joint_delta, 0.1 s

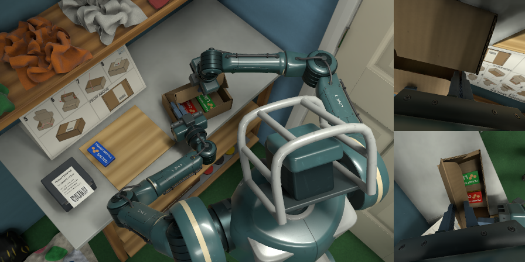R joints 90 15 -90 83 73 -82 -24, 553 -19 155, 32 1 -95, -95 -5 -32, 21. L joints 43 24 -81 103 -39 -82 92, 542 70 101, 99 10 -9, -10 99 -2, 2. Torso joints 340. Base. Camera -180 341 1360, 42 -21 -88, -39 -92 3

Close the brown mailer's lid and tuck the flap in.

R497499499498500502503497 L497507499506488505510516 B500500500
